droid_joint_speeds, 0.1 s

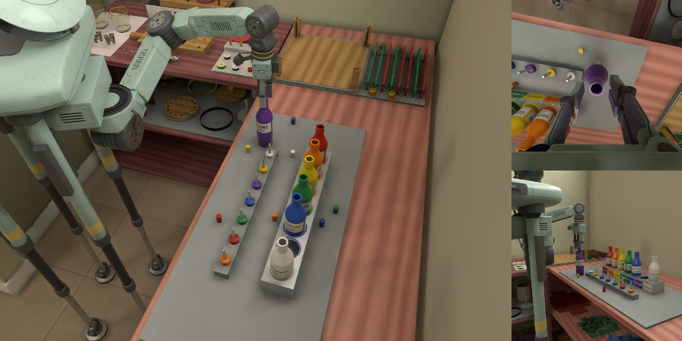R joints -71 106 68 105 68 106 153, 649 115 204, 0 0 -100, 24 97 0, 42. Torso joints 609. Base. Camera 554 -883 981, 4 67 -74, 99 -10 -4

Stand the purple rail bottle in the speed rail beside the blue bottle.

[-0.01, -0.06, 0.06, 0.07, 0.07, -0.06, -0.02, 0.65, 0.000, 0.000, 0.000, 0.00]
